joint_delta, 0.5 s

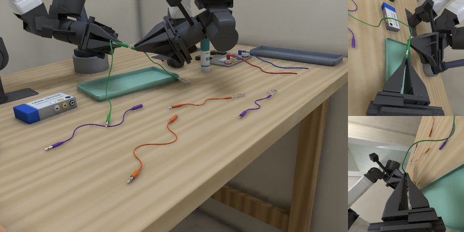R joints 85 -7 165 -46 151 -92, 251 -72 119, 91 37 -18, -2 -41 -91, 5. L joints 31 29 103 66 27 107, 273 -25 108, -57 -70 -44, -79 31 53, 5. Camera 889 -493 266, -68 62 -40, 69 73 -4

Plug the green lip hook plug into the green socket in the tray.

R500500500498510500495 L504499496493498506495
